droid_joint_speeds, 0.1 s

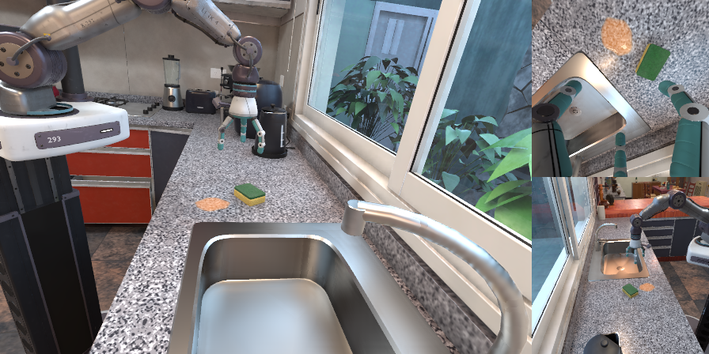R joints -39 50 74 56 -19, 412 290 1110, 0 0 -100, 53 85 0, 103, tips 0 -59 123, 50 29 123, -50 29 123. Torso joints 821. Camera 779 -320 1320, -39 84 -39, 88 46 10

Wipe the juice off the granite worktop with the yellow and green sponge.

[-0.30, 0.68, -0.76, 0.07, 0.73, 0.13, 0.000, 0.000, 0.000, 0.000, 0.000, 0.000, 0.000, 0.000, 0.000, 0.000]
